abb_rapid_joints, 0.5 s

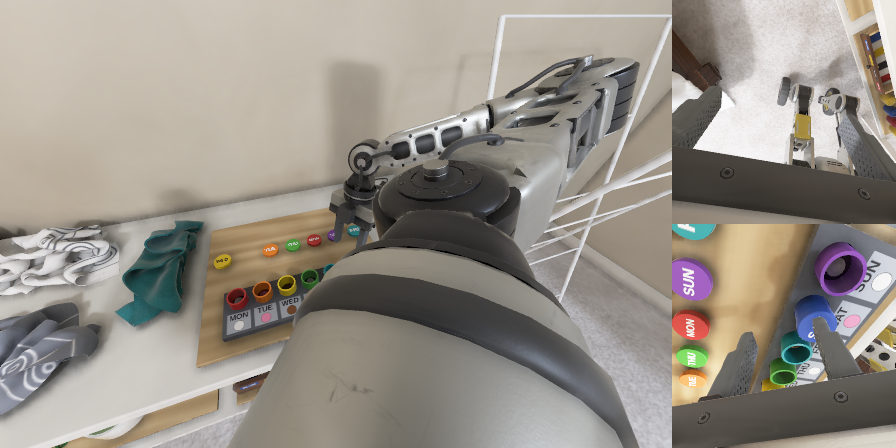R joints 71 121 -97 129 -83 62 -71, 195 -421 88, 6 22 -97, -96 28 1, 53. L joints -25 126 40 115 124 -85 44, 362 269 305, 0 0 -100, 0 -100 0, 110. Torso joints 413. Base. Head -66 43. Camera 74 -76 491, 30 -67 -68, -91 -41 0
T_ROB_R: MoveAbsJ [71.4,121.3,-96.5,129.0,-82.9,61.8,-71.1], vmax, fine, tool0;
T_ROB_R: g_MoveTo 52.9;
T_ROB_L: MoveAbsJ [-24.5,126.1,39.8,115.1,123.5,-84.8,43.5], vmax, fine, tool0;
T_ROB_L: g_MoveTo 110.0;
Set_torso [412.5];
Set_base [0.0,0.0,0.0];
Set_head [-66.1,43.0];

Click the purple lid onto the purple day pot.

T_ROB_R: MoveAbsJ [70.4,107.7,-96.0,110.3,-82.1,61.5,-73.9], vmax, fine, tool0;
T_ROB_L: MoveAbsJ [-24.5,126.0,39.8,115.2,123.5,-84.8,43.5], vmax, fine, tool0;
Set_base [-0.1,0.0,0.0];
Set_head [-65.9,43.0];
